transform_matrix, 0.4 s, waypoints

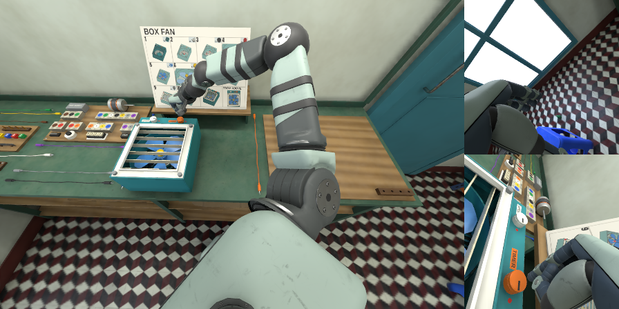R 612 -278 164, 11 3 -99, 97 20 12, 0, tips 17 37 68, 15 40 105, 5 36 62, -8 34 55. L 141 589 169, 0 0 -100, -63 -78 0, 81, tips 13 10 103, 18 -89 104, 3 -89 105, -11 -90 102. Base. Head -48 57. Camera 100 -51 640, 36 -40 -84, -74 -68 0
right matrix: -0.198 0.973 0.115 0.612 0.980 0.196 0.025 -0.278 0.002 0.117 -0.993 0.164; gripper: 0.000; thumb: 0.017 0.037 0.068; index: 0.015 0.040 0.105; middle: 0.005 0.036 0.062; ring: -0.008 0.034 0.055
left matrix: 0.778 -0.628 0.001 0.141 -0.628 -0.778 -0.002 0.589 0.001 0.001 -1.000 0.169; gripper: 0.081; thumb: 0.013 0.010 0.103; index: 0.018 -0.089 0.104; middle: 0.003 -0.089 0.105; ring: -0.011 -0.090 0.102
base: 0.000 0.000 0.000
head: -0.829 0.998

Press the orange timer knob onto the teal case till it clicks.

right matrix: -0.198 0.974 0.115 0.611 0.980 0.196 0.024 -0.277 0.001 0.117 -0.993 0.153; ring: -0.008 0.033 0.056
left matrix: 0.778 -0.628 0.000 0.141 -0.628 -0.778 -0.003 0.589 0.002 0.002 -1.000 0.169
